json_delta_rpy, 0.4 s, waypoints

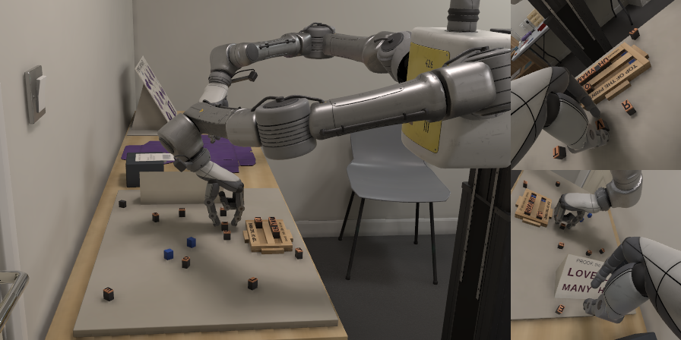R 573 -335 173, 0 0 -100, 46 89 0, 9, tips 16 32 134, 17 68 135, 7 47 80, -11 44 72. L 561 -46 42, -1 0 -100, 100 -1 -1, 13, tips 15 -31 135, 16 -72 136, 7 -47 80, -10 -44 71. Base. Camera 646 1223 577, -11 -95 -31, -99 11 3

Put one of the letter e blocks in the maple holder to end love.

{"right": {"position": {"x": 0.2, "y": -0.3, "z": -0.2}, "grip": 0.09, "thumb": {"thumb_x": 0.3, "thumb_y": -0.2, "thumb_z": 0.1}, "index": {"index_x": -0.2, "index_y": 0.3, "index_z": 0.0}, "middle": {"middle_x": -0.1, "middle_y": -0.1, "middle_z": 0.0}, "ring": {"ring_x": 0.7, "ring_y": 0.0, "ring_z": -0.3}}, "left": {"position": {"x": 0.8, "y": 0.1, "z": -1.9}, "rotation": {"roll": 0.0, "pitch": -0.1, "yaw": 0.1}, "grip": 0.10, "thumb": {"thumb_x": 0.0, "thumb_y": -2.0, "thumb_z": 0.0}, "index": {"index_x": 0.0, "index_y": 3.0, "index_z": 0.0}, "middle": {"middle_x": -0.1, "middle_y": 0.6, "middle_z": -0.2}, "ring": {"ring_x": 0.0, "ring_y": 0.0, "ring_z": 0.1}}}
